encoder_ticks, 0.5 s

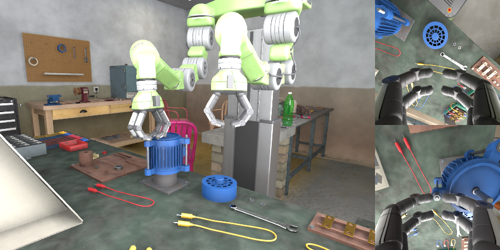R joints -20 30 30 50 133 137 -24, 599 16 173, 1 9 -100, -99 11 0, 14, tips 19 -15 131, 18 15 130, -18 15 130, -18 -15 131. L joints 4 -12 83 47 60 -151 2, 523 239 231, 7 4 -100, -57 82 0, 16, tips 18 16 130, 18 -16 131, -18 -15 130, -18 15 131. Torso joints 809. Base. Camera 1076 573 356, -75 -64 -18, -65 76 1
1816,2394,2384,2612,3561,3606,1778,14,19,-15,131,18,15,130,-18,15,130,-18,-15,131,2093,1914,2992,2584,2728,334,2075,16,18,16,130,18,-16,131,-18,-15,130,-18,15,131,809,0,0,2048

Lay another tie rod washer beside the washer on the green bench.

1811,2425,2286,2706,3511,3599,2496,14,19,-15,131,18,16,130,-18,14,130,-18,-14,131,2093,1914,2992,2584,2728,335,2075,16,18,15,131,18,-16,131,-18,-15,130,-18,15,131,809,0,0,2048
